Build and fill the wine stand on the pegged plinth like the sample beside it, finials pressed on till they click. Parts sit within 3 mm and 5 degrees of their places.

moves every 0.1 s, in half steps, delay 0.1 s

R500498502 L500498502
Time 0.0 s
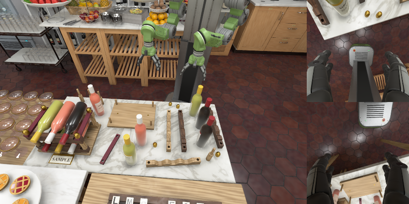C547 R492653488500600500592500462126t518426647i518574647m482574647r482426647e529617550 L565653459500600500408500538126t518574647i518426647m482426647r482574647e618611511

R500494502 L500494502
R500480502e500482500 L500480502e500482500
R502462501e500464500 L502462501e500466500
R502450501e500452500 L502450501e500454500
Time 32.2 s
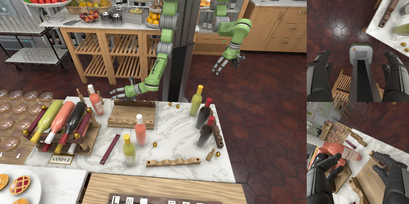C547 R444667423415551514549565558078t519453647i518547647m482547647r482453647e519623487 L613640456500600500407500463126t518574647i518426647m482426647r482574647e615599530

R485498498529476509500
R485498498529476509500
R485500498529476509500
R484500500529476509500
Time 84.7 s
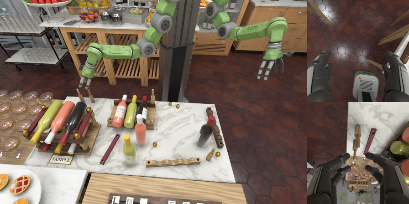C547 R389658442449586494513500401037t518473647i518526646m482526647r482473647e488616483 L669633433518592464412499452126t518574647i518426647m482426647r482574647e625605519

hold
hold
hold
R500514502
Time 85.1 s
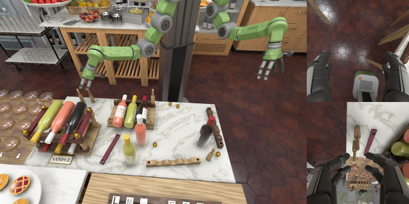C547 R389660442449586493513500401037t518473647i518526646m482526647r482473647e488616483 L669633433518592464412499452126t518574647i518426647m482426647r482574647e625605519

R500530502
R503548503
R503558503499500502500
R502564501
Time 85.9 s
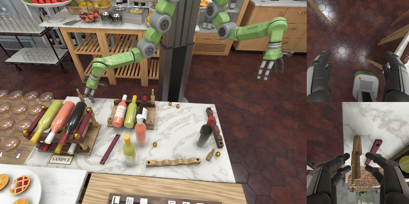C547 R388680442448585493513500401037t518474647i518526646m482526647r482473647e488618483 L669633433518592464412499452126t518574647i518426647m482426647r482574647e625605519

R503514503t500516495i500477492m500476492r500524492
R502506501t500501500i500499500m500498500r500502500
R500500502t500512497i500485495m500484495r500516495
Rt500496502i500507503m500511504r500490504
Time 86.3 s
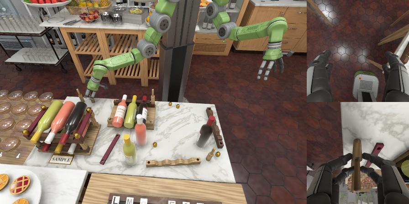C547 R389683442448585493513500401022t518480645i518518645m482514644r482486644e488618483 L669633433518592464412499452126t518574647i518426647m482426647r482574647e625605519

Ri500505502m500503502r500497502
Rt500510496i500485495m500489496r500511496
Rt500527487i500463480m500465480r500535480
Rt500536479i500452467m500455467r500545467
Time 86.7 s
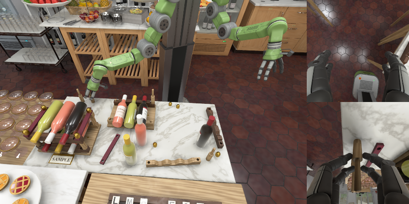C547 R389683442448585493513500401019t518482645i518517645m482509643r482491643e488618483 L669633433519592464412499452126t518574647i518426647m482426647r482574647e625605519

Rt500531482i500458472m500468477r500531477
Rt500528485i500462477m500472482r500528482
Rt501525488i500465481m500476486r500524486
Rt501523490i500468483m500478488r500522488
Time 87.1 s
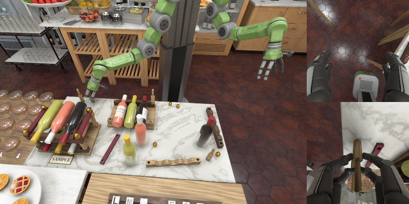C547 R389683442448585493513500401017t518483645i518516645m482505641r482495641e488618483 L669633433518592464412499452126t518574647i518426647m482426647r482574647e625605519

Rt500521491i500470485m500480489r500520489
Rt500518492i500473487m500483491r500516491
R502486501t500516494i500477490m500486493r500514493
R502472501t500514495i500479492m500489495r500511495
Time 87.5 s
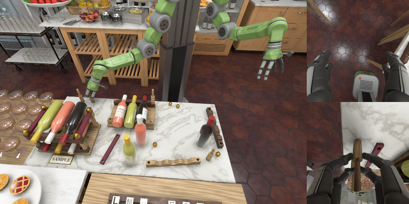C547 R389683442448585493513500401017t518483645i518516645m482505642r482495642e488618483 L669633433519592464412499452126t518574647i518426647m482426647r482574647e625605519

R500446502500502500500t500513495i500481493m500491496r500509496
R501424504t500512496i500483494m500492497r500507497
R500402502500504500500t500510497i500486495m500495498r500505498
R500392502500506500500t500508497i500489496m500498499r500502499
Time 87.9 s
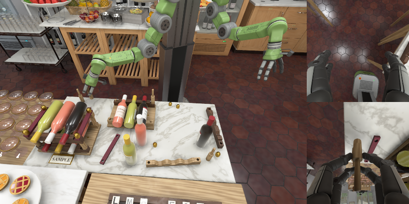C547 R389671442448585493512500401018t519482646i518517646m482506643r482494643e489618484 L669633433519592464412499452126t518574647i518426647m482426647r482574647e625605519

R503386497500506500500t500506498i500492497m500501500r500499500
R510390489500506498500t500504498i500495498m500503501r500497501
R525402469500506498500t500503499i500496499m500504501r500496501
R541418448500508500500
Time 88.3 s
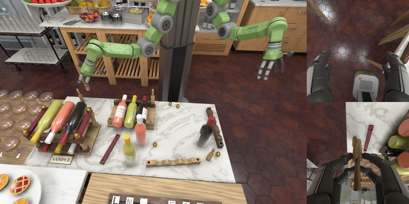C547 R390649440448585495508499400020t519482646i518517646m482508644r482492644e488615482 L669633433519592464412499452126t518574647i518426647m482426647r482574647e625605519

R555444432502508500500t500506499i501492498m500499500r500501500
R565466422502508500500t500509496i501487495m500493497r500507497
R567484415500508500500t500510496i501486494m500491496r500508496
R569494414500506500500t500509497i501487496m500495499r500505499
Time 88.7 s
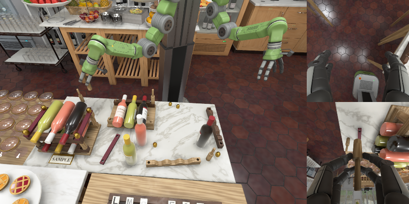C547 R402639426447585499503500400019t519482646i518517646m482507643r482493643e489613475 L669633433519592464412499452126t518574647i518426647m482426647r482574647e625605519

R569498414500506498500t500508498i501489497m500498500r500502500
R570504416500506498500i501489497
R566516417500508500500t500506498i501491497m500499500r500501500
R563534424500506500500t500505499i501493498m500502501r500498501
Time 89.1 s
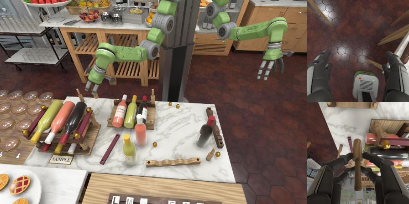C547 R414639410448585501498500400019t519482646i518517646m482507644r482493644e493611466 L669633433519592464412499452126t518574647i518426647m482426647r482574647e625605519

R554558437500506498500t500504499i501495498m500503501r500497501
R542576452498504499500t500503499i501496499m500504501r500496501
R526580473498504500500t500503499i501497499m500504501r500496501
R512572489t500502499i501497499r500497501
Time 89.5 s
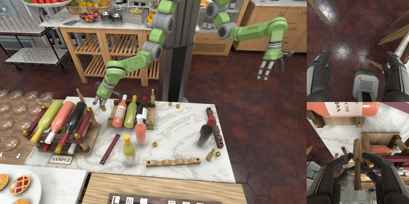C547 R426652395448585504493501400020t519482647i518518647m482510645r482490645e497609459 L669633433518592464412499452126t518574647i518426647m482426647r482574647e625605519

R506556499498502500500i501497499m500502501
R502538501i501497499m500502501r500498501
R501518504i501498500
Ri501498500
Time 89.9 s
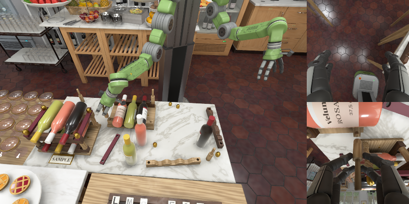C547 R427663394448585505492500400021t519481647i518518647m482512646r482488646e498610458 L669633433519592464412499452126t518574647i518426647m482426647r482574647e625605519

Ri501498499
Rt500501500i501497499m500501500r500499500
hold
Ri501497499
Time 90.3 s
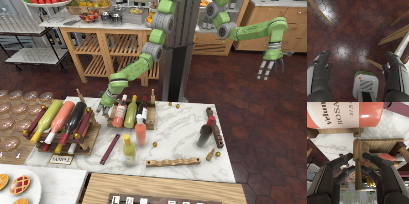C547 R427664394448585504492500400021t519481647i518519647m482513646r482487646e498610459 L669633433518592464412499452126t518574647i518426647m482426647r482574647e625605519

Ri501497499
R500496502i501497499
Rt500502499i501497499m500499500r500501500
Ri501497499
Rt500503499i501497499
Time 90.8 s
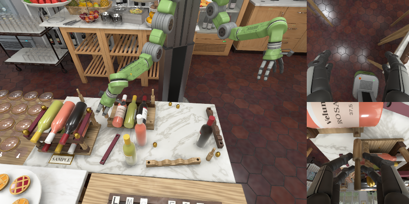C547 R426663394448585504492500400021t519481647i518518647m482514646r482486646e498610459 L669633433518592464412499452126t518574647i518426647m482426647r482574647e625605519

Ri501495498m500498499r500502499
R505498503t500504499i501495498m500498499r500502499
R511500503500500498500i501495499
R516504504i501496499
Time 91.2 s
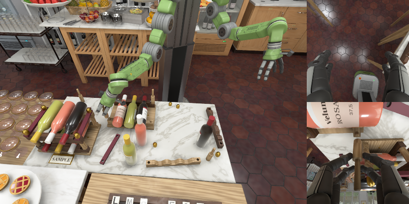C547 R427663394448585504492500400020t519481647i518518646m482512645r482488645e498610459 L669633433518592464412499452126t518574647i518426647m482426647r482574647e625605519

R517504502i501495499
R513504503t500503499i501496499
R507504502t500502499i501496499m500501500r500499500
R503504503i501497499m500501501r500499501
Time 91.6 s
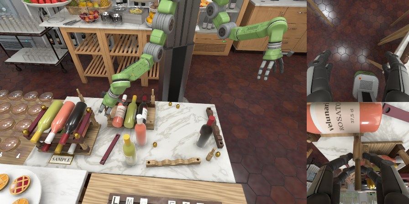C547 R429665394448586504492500400020t519482647i518518647m482511645r482489645e499611459 L669633433518592464412499452126t518574647i518426647m482426647r482574647e625605519

R502504501i501497499m500502501r500498501
R502506501t500503499i501495498m500499500r500501500
R500506502t500504499i501494498m500498499r500502499
R500508502i501494498
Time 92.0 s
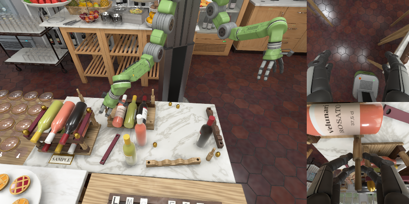C547 R430666394448586504492500400021t519481646i518518646m482513646r482488646e499612459 L669633433519592464412499452126t518574647i518426647m482426647r482574647e625605519

R501510504i501495499
R501512504i501495499
R501512504t500503499i501496499
R500508502i501496499m500501501r500499501
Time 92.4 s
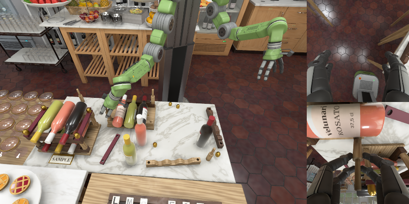C547 R430669394449586504492500400020t519482647i518518647m482511645r482489645e499612459 L669633433518592464412499452126t518574647i518426647m482426647r482574647e625605519

Rt500502500i501497499m500502501r500498501
Ri501497499
Ri501498499
Rt500502499i501498499m500501500r500499500
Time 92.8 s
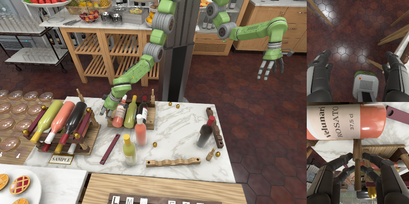C547 R430670394448586504492500400021t519482647i518518647m482512646r482488646e499612459 L669633433518592464412499452126t518574647i518426647m482426647r482574647e625605519

Rt500501500i500499500
R500496502t500499500i500499500m500499500r500501500
Ri500501500m500501500r500499500
R500496502500500500500t500498500i500501500m500502500r500498500
Rt500498500i500502500m500503500r500497500
Rt500497500i500503500m500503500r500497500
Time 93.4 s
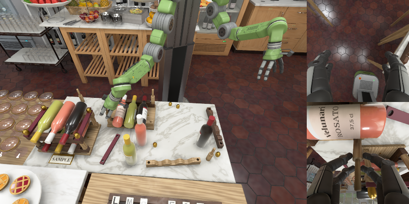C547 R430670394449586504492500400024t519480647i518520647m482514646r482486646e499612459 L669633433519592464412499452126t518574647i518426647m482426647r482574647e625605519

Rt500496500i500504500m500508501r500492501
Rt500498500i500503500m500508501r500492501
hold
hold
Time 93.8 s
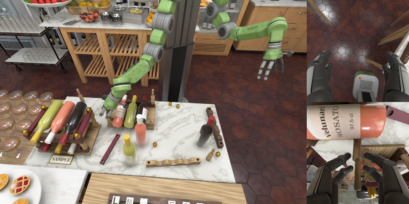C547 R430670394449586504492500400031t519476647i518523647m482521647r482479647e499611459 L669633433518592464412499452126t518574647i518426647m482426647r482574647e625605519

R503482503r500498500
R503464503m500501500
R500444502
R500432502t500498499i500502500m500503500r500498500
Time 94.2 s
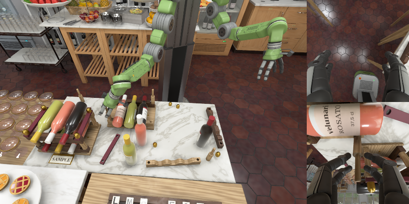C547 R430665394449586504492500400031t519476647i518523647m482523647r482477647e500612460 L669633433519592464412499452126t518574647i518426647m482426647r482574647e625605519

R499418504t500497499i500503500m500503500r500497500
R492414510500498500500m500503500
R463436534500496500500t500499500
R433468560502494500500
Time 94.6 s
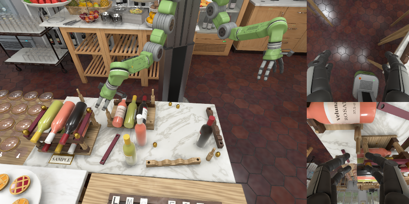C547 R429649395448586503493500400037t519474646i518526647m482526647r482474647e499610459 L669633433518592464412499452126t518574647i518426647m482426647r482574647e625605519

R412488576502492500500
R411496578500492500500
R410498577500492500500
R412498576500492502500
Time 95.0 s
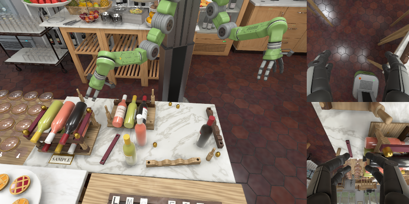C547 R413647408449586501498500400037t519474646i518526647m482526647r482474647e493611465 L669633433518592464412499452126t518574647i518426647m482426647r482574647e625605519

R414498576500492502500
R414498577499492502500
R414498577498490500500
R413502578500490500500
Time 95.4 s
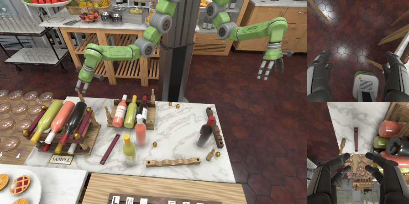C547 R392647425448586498505500400037t519474646i518526647m482526647r482474647e485610472 L669633433518592464412499452126t518574647i518426647m482426647r482574647e625605519

R413510578500492502500
R419522572500494502500
R438538557500494502500
R457546540
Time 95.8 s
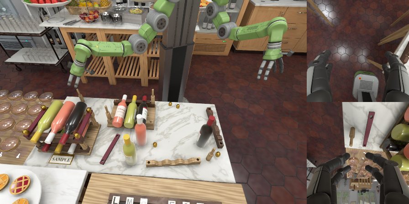C547 R375651439449586495510501401037t519474646i518526647m482526647r482474647e476607477 L669633433518592464412499452126t518574647i518426647m482426647r482574647e625605519

R479546522498496500500
R492534510
R501518504
R503506503
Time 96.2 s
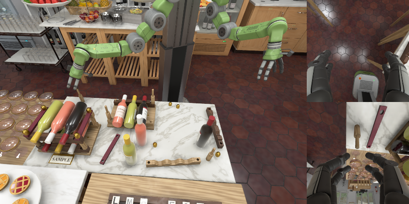C547 R370659443449586493513500401037t519474646i518526647m482526647r482474647e473606479 L669633433518592464412499452126t518574647i518426647m482426647r482574647e625605519

hold
hold
R500514502
R500532502500500502500
R500550502
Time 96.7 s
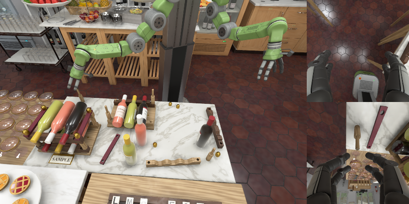C547 R370661443449586493513500401037t519474646i518526647m482526647r482474647e473606479 L669633433518592464412499452126t518574647i518426647m482426647r482574647e625605519

R500558502
R501562504
R503562503
R503552503
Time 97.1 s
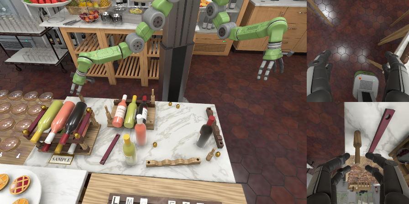C547 R370673443448585494513500401037t519474646i518526647m482526647r482474647e472606479 L669633433518592464412499452126t518574647i518426647m482426647r482574647e625605519

R502538501t500502500i500497500m500497500r500503500
R501524504t500504499i500494498m500494498r500506498
R503516503t500516495i500476492m500476492r500524492
Rt500502499i500496499m500496499r500504499
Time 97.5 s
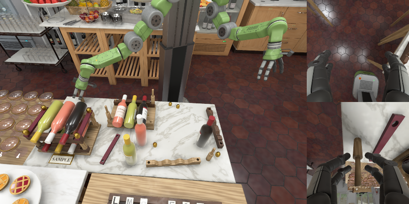C547 R370682443448585494513500401033t519476646i518524646m482524646r482476646e470604478 L669633433518592464412499452126t518574647i518426647m482426647r482574647e625605519

R502502501t500512496i500482494m500482494r500517494
Rt500496502i500507503m500511504r500489504
Rt500495502i500506502m500505503r500495503
Rt500503500i500493499m500499501r500501501
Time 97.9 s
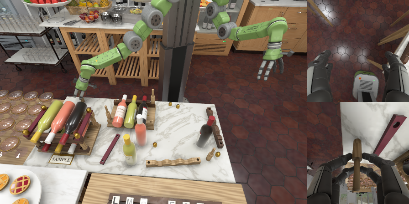C547 R370683443448585493513500401020t519481645i518517645m482509642r482490642e469603478 L669633433518592464412499452126t518574647i518426647m482426647r482574647e625605519

Rt500521492i500470486m500472487r500528487
Rt500534482i500454471m500457471r500543471
Rt500533481i500456469m500463473r500536473
Rt500530484i500460475m500470480r500530480
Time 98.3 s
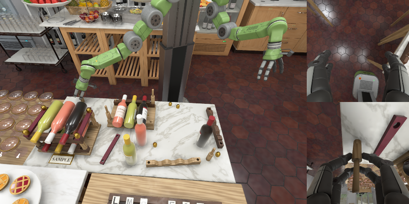C547 R370683443448585494513500401017t519482645i518515645m482505642r482495641e469603478 L669633433519592464412499452126t518574647i518426647m482426647r482574647e625605519

Rt500526488i500464480m500474485r500526485
Rt500523489i500467482m500477487r500523487
Rt500521490i500469484m500479488r500521488
Rt500519492i500472486m500482490r500518490
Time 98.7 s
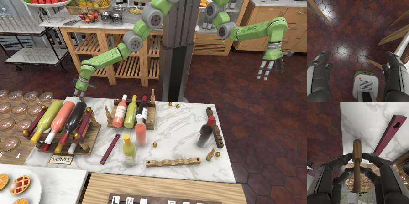C547 R370683443448585494513500401017t519482645i518515645m482505642r482495642e469603478 L669633433518592464412499452126t518574647i518426647m482426647r482574647e625605519

Rt500517494i500475489m500485492r500515492
R501494504t500515495i500477491m500487494r500513494
R501486504t500514494i500479491m500488494r500511494
R504474501t500512496i500482493m500491496r500509496
R520458499500502500500t500509497i500486495m500495498r500505498
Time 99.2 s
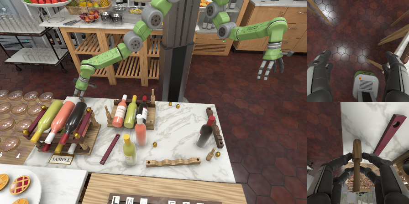C547 R370682443448585494513500401018t519482646i518515646m482505643r482494643e469604478 L669633433519592464412499452126t518574647i518426647m482426647r482574647e625605519

R540444494500504500500t500507498i500489496m500498499r500502499
R572450490500506500500t500506498i500492497m500501500r500499500
R595460484500510502500t500504499i500494498m500502501r500498501
R609474483500512500500t500503499i500496499m500503501r500497501
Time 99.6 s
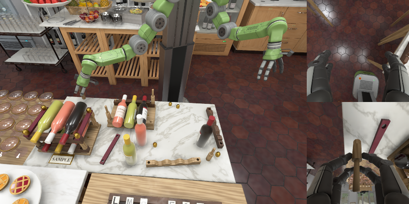C547 R377673442448585495510500401019t519481646i518516646m482507643r482493643e479611480 L669633433519592464412499452126t518574647i518426647m482426647r482574647e625605519

R611478480500512500500
R609482483500512500500m500502501r500498501
R609484483502512500500
R609484483502512500500t500505499i500494498m500499500r500501500
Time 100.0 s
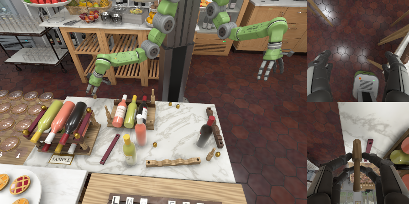C547 R400668438447585499502500400020t519480647i518516646m482509644r482491644e496620483 L669633433519592464412499452126t518574647i518426647m482426647r482574647e625605519

R607482481500512500500
R595484484500510498500t500504499m500500499r500501500
R577488487500508498500t500503499i500496498m500502500r500498500
R557492490t500502499i500497499m500503501r500497501
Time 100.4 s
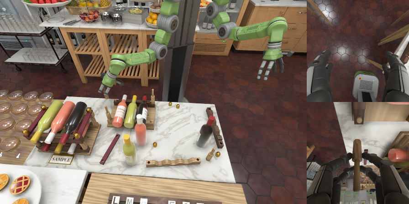C547 R421665435447585503495500400020t519481647i518517646m482509644r482491645e508623487 L669633433519592464412499452126t518574647i518426647m482426647r482574647e625605519

R540496494m500503501r500497501
R520496499500502500500m500501501
Rt500505498i500493497m500497499r500503499
R502498501t500507498i500490497m500494498r500506498
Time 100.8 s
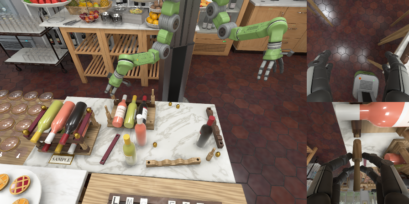C547 R430664433447585504492500400021t519480647i518517646m482511645r482488645e512624489 L669633433518592464412499452126t518574647i518426647m482426647r482574647e625605519

hold
Rt500507497i500489496m500495498r500505498
R506502500500500498500t500506498i500491497m500499499r500501499
R510504499501500498500t500504499i500493498m500501501r500499501
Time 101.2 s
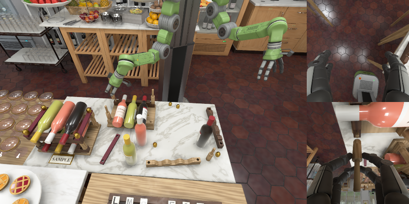C547 R430664433447585505492500400019t519481646i518516646m482507644r482493644e512624489 L669633433518592464412499452126t518574647i518426647m482426647r482574647e625605519

R515506500501500498500i500494498m500503501r500498501
R513506501t500504499r500498501
R509506502500500498500t500503499i500496499r500498501
R504506501m500502501r500497501
